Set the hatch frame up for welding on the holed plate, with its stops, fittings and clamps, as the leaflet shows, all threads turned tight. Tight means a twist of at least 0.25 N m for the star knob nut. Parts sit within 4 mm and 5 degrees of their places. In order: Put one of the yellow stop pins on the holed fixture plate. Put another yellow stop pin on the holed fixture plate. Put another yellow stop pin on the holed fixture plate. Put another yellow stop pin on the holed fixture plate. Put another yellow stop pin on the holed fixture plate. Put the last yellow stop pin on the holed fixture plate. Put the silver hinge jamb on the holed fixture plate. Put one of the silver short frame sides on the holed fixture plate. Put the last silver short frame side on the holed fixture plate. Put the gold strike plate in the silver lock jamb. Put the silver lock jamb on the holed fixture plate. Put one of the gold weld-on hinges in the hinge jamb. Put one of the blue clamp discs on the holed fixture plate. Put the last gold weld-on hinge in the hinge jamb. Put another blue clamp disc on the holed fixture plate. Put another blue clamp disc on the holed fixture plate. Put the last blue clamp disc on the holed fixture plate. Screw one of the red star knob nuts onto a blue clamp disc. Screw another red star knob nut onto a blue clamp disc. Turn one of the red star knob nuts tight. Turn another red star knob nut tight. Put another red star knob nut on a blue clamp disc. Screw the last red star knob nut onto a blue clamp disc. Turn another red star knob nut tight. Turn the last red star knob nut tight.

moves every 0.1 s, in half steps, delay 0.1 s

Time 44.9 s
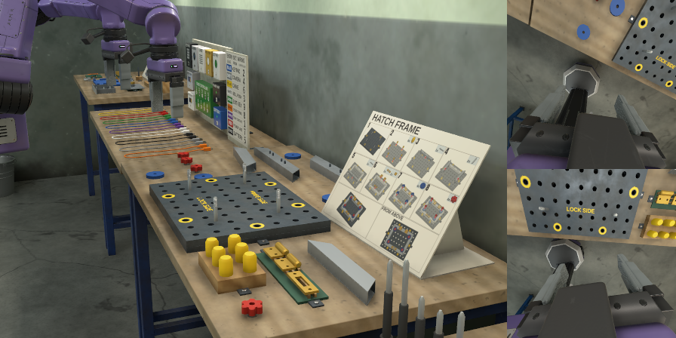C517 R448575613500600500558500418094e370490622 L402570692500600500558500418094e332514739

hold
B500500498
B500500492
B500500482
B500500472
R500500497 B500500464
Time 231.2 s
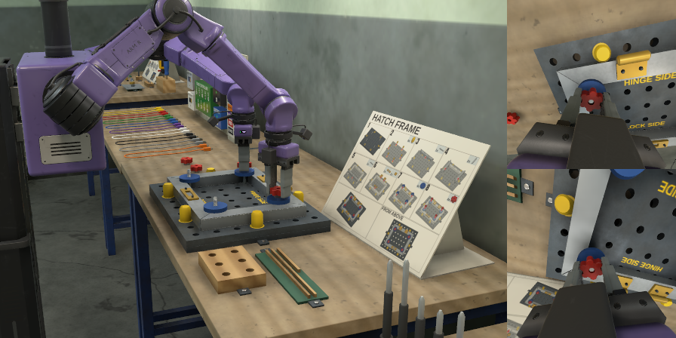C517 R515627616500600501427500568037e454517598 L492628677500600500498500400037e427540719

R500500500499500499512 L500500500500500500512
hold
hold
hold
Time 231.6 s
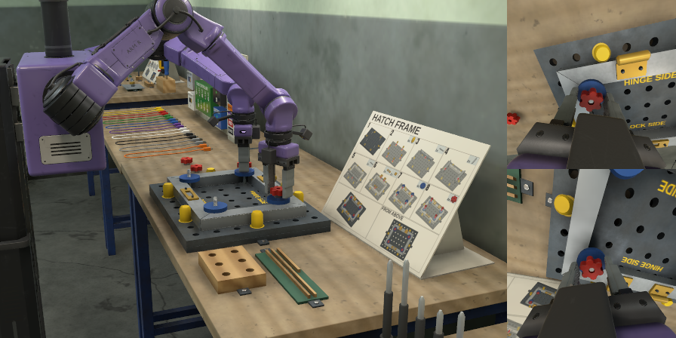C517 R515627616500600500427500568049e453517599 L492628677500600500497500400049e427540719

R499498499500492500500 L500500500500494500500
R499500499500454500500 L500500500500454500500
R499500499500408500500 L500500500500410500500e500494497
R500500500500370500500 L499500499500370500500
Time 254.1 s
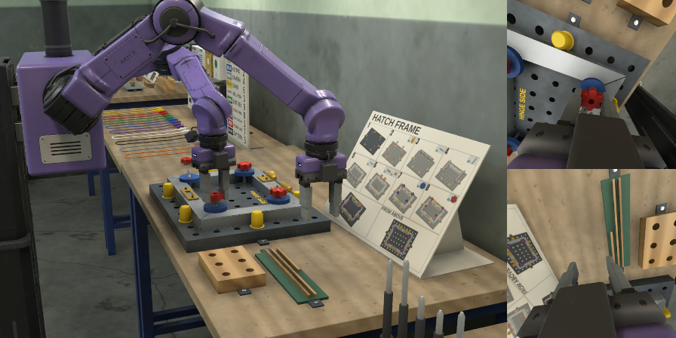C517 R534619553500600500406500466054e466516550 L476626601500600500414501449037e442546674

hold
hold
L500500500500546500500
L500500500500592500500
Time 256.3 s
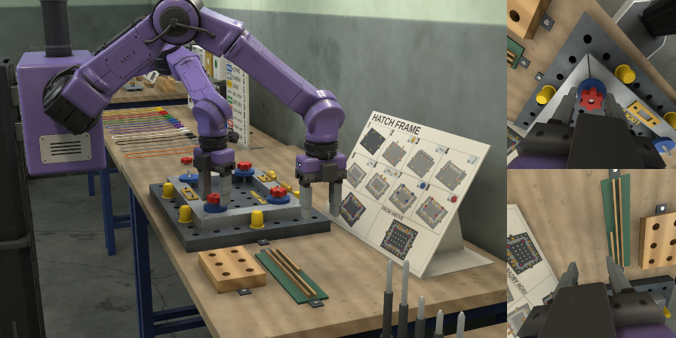C517 R535619553500600500406500466054e466516549 L476627601500600500424500565054e442545673

L497456503
L497452511500498500500
L492462532500492500500
L485476560500482500500
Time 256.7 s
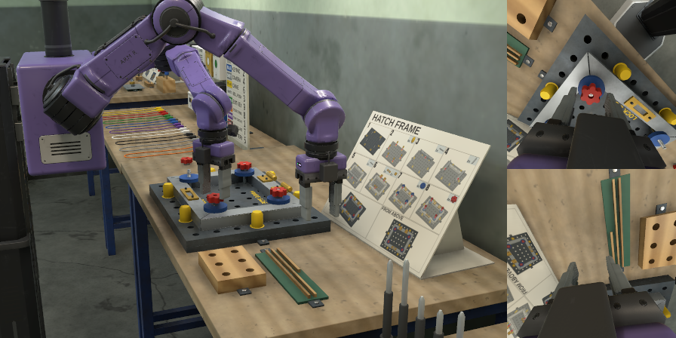C517 R535619553500600500406500466054e466516549 L476621602501600500424501564054e441541676

L478490600500470500500
L469496635500460500500
L463500660501452501500e462470644
L458500672501448501500e446470651
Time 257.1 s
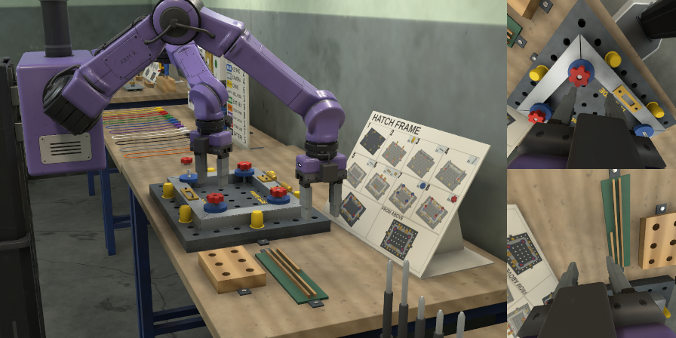C517 R535619553500600500406500466054e466516549 L473619616501600500415501552054e438537692

L455500678501446501500
L455500681501446501500
L455500681501446501500
L455500681499446501500
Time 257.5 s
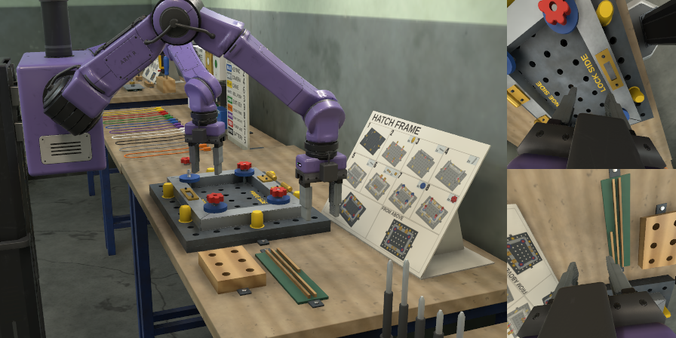C517 R535619553500600500406500466054e466516549 L467619643501600500404501527054e427534715

L455500681499446501500
L455500681501446501500
L455502681501446501500
L456502679501446501500
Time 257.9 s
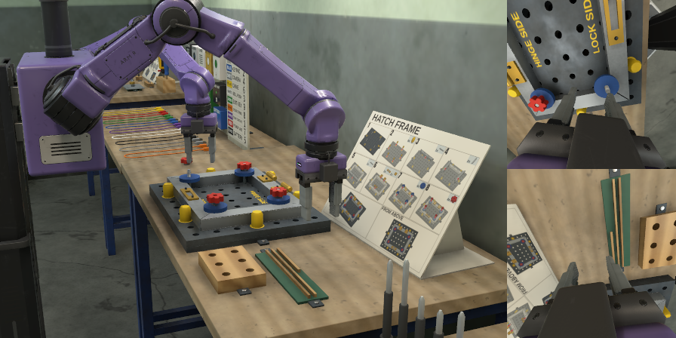C517 R535619553500600500406500466054e466516549 L461619667501600499400501503054e414534731

L456502679501446501500
L456500682501446501500
L455500681501446501500
L455500681501444501500
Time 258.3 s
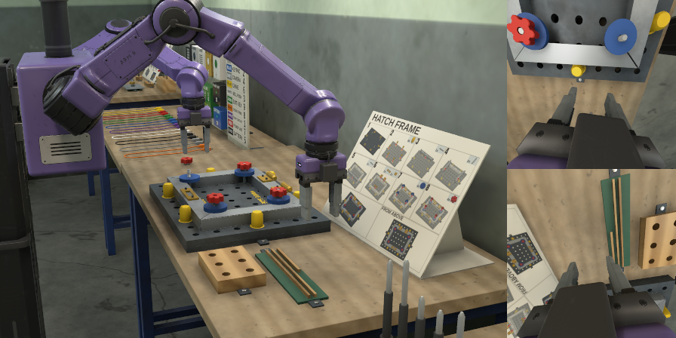C517 R534619553500600500406500466054e466516549 L454618698501600500404501471054e386540746

L455502681501444501500
L455502681501444501500
L456504682501446501500
L456506679500446503500
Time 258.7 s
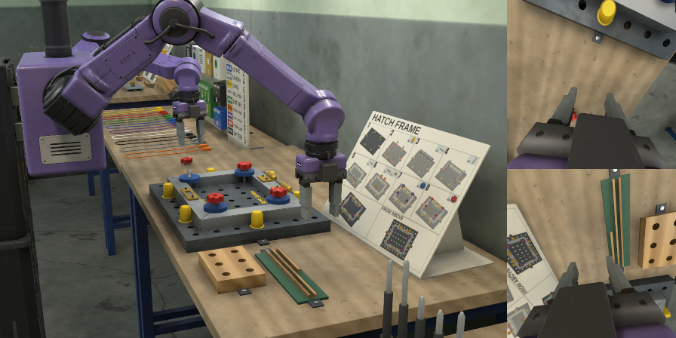C517 R534619553500600500406500466054e466516549 L448618725501600500416501445054e366550750

L458520670501450501500
L460540654501454501500
L470570621501464501500
L478592588501474501500
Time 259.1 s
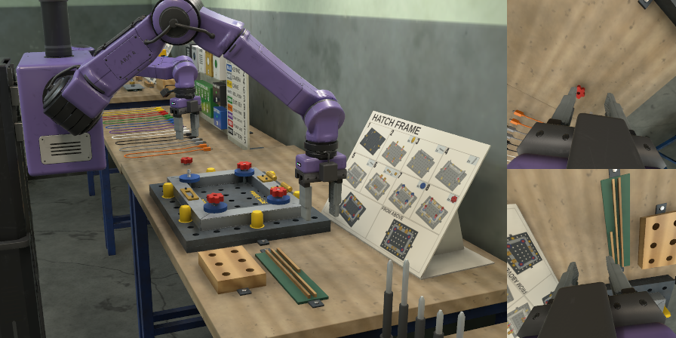C517 R534619553500600500406500466054e466516549 L443620747501600499431500427054e359557749

L487592553
L493576528
L498548513
L498526504
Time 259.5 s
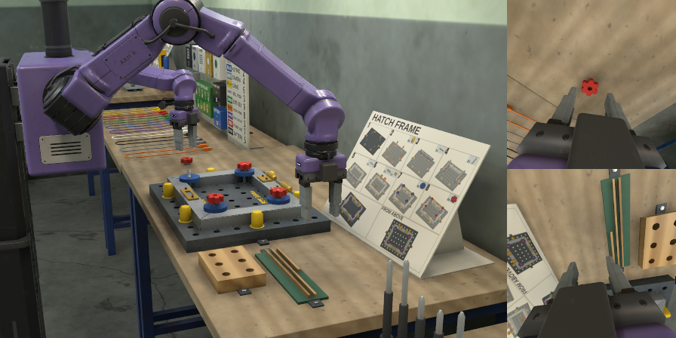C517 R535619553500600500406500466054e465516549 L440633758501600499440500420054e359558750

hold
hold
hold
hold
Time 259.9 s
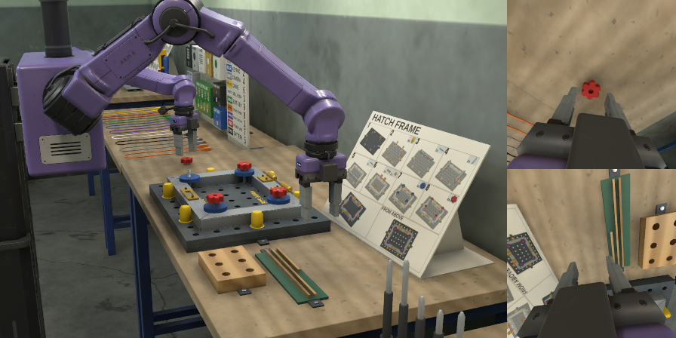C517 R534619553500600500406500466054e465516550 L440637758501600500440500420054e360558750

L500508500
L500516500
L499532501
L500544503500498500500
L499544501
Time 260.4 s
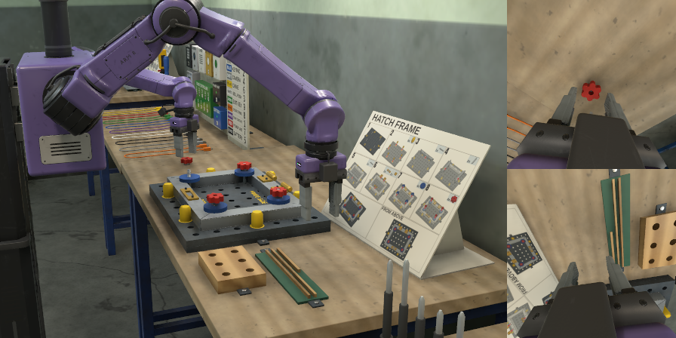C517 R534619553500600500406500466054e466516550 L440639758501600500440500420054e361557750

L501538501
L500524500
hold
L500504500500500500500
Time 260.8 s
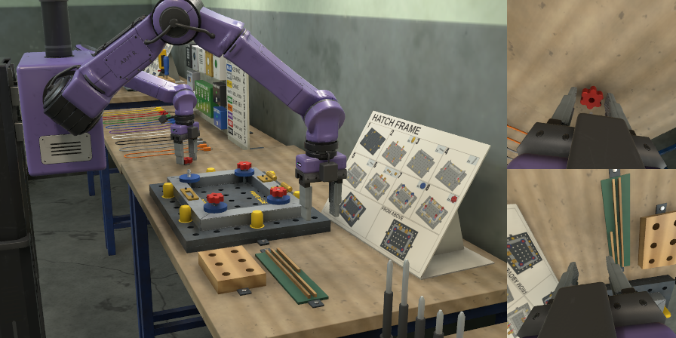C517 R535619553500600500406500466054e465516550 L440645759501600500440500420054e363556750

hold
hold
L500500500500500500474
hold
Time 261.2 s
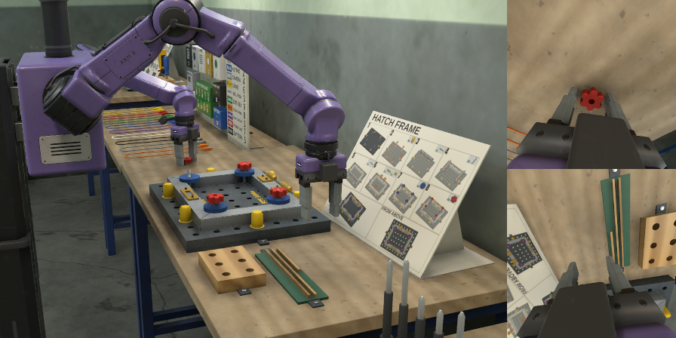C517 R534619553500600500406500466054e465516550 L440645759501600500440500420054e364556750

hold
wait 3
R491494505500494500500 L499484499
R482486513500484500500 L500466494
R465478527500466500500 L504432480500502500500
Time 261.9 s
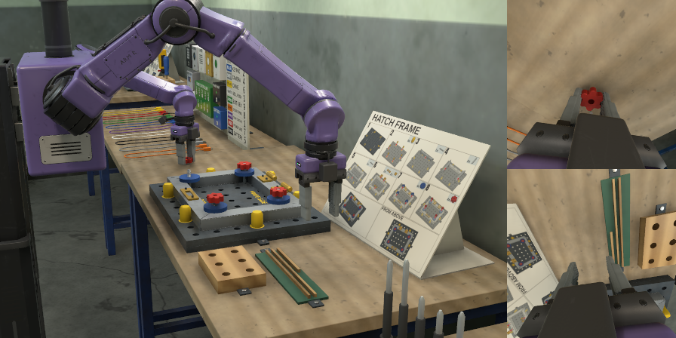C517 R534619553500600500406500465054e465516549 L440645759500600500441500420037e363556750

R450474541500448500500 L504404458500506500500
R430478557500428500500 L510382423500510500500
R414486569500412500500 L514376389500514500500
R402494580500400500500 L518394361501518501500
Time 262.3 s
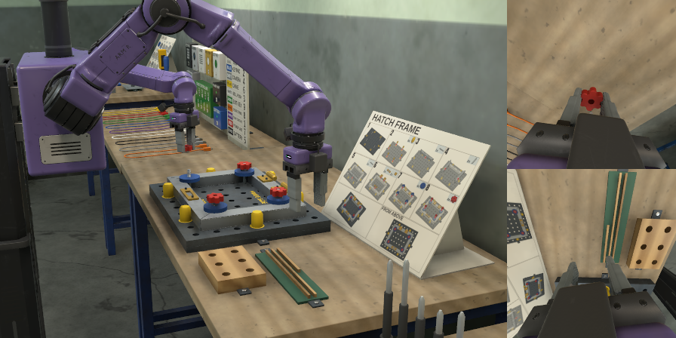C517 R527615560500600500419500441054e461511549 L441631752501600500438501421037e359558750

R396498585500394500500e457464483 L520420342501520501500
R393500588500392500500 L522452330499522501500
R393500588500390500500 L522476324499522501500
R390500588500390500500 L522492321499522501500
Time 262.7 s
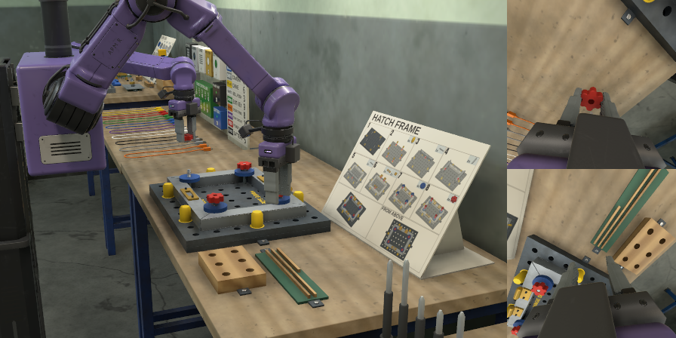C517 R511615572501600500462500408054e454505547 L444618729501600501431501428037e362552750

R390500588500390500500e476484489 L522498321497522500500
R390500588499390501500e483490491 L522502321497522500500
R393500588499390501500 L521502320497522500500
R398500584500394503500 L523502318497522500500
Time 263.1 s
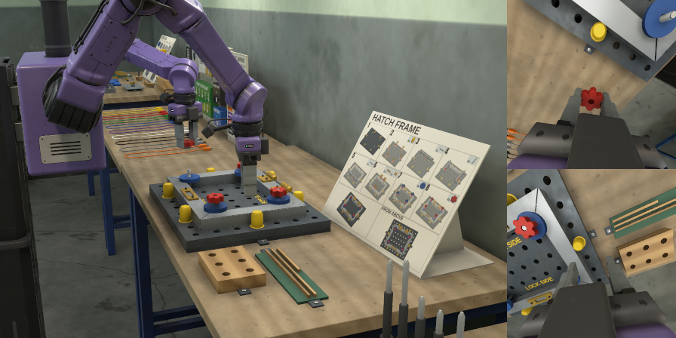C517 R495615586501600500519499402054e450501546 L448618703500600501423501436037e378541748

R405500577501402501500 L522502321497522500500
R418500565501418501500 L521502331497520500500
R434502553501434501500 L517504348497518500500
R455506536501454501500 L513506379497516500500
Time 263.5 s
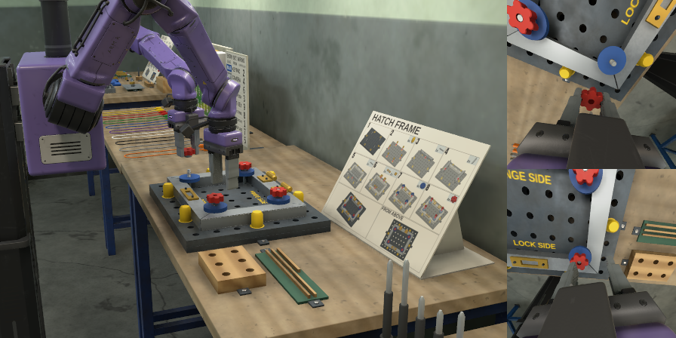C517 R481615598501600500564499423054e449501547 L451618677500600502416501445037e400534739

R472512523501472501500 L509512413
R485516511 L506518448
R493518507500494500500 L502520473
L500516489497502500500
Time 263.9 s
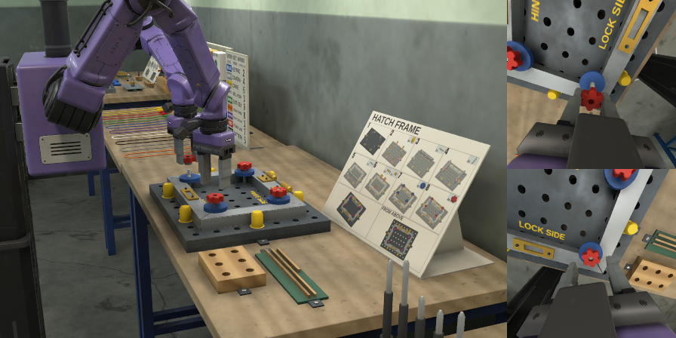C517 R476617601500600500576500434054e450501548 L453619664500600501414501450037e412533731

R499508501
hold
hold
hold
hold
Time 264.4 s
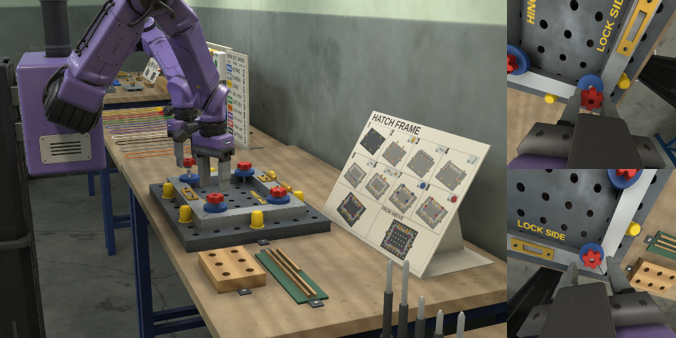C517 R476618601500600500576500435054e451502550 L453621663500600500413500451037e414534730

R500504500
R500508500
R500514500 L501502501
R501516499 L503504500
R501516499e511508503 L504508502
